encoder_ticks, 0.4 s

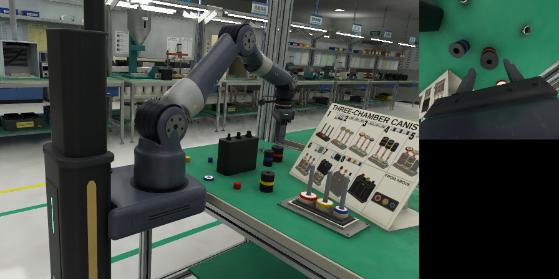R joints -5 55 53 0 72 42, 651 49 99, 0 0 -100, 61 79 0, 65. Torso joints 464. Base. Camera -428 -757 413, 64 73 -25, 76 -64 7
1995,2671,2651,2048,2867,2532,65,464,0,0,2048

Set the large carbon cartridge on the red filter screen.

1994,2692,2663,2048,2835,2533,65,464,0,0,2048
